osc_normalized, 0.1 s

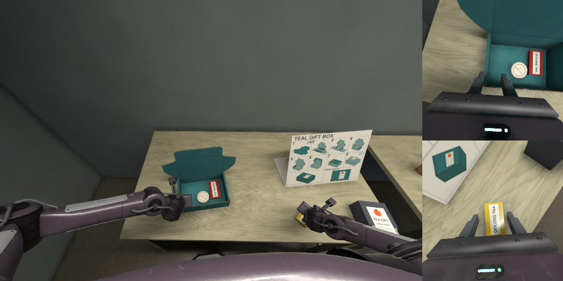R 303 -492 62, 30 -45 -84, -83 -56 0, 64. L 414 96 124, 46 1 -89, 2 -100 0, 38. Base. Camera 131 -11 862, 63 -7 -77, -11 -99 0

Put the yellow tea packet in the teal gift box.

[0.000, 0.000, 0.000, 0.000, 0.000, 0.000, -0.16, 0.000, 0.000, 0.000, 0.000, 0.000, 0.000, 0.31, 0.000, 0.000, 0.000]
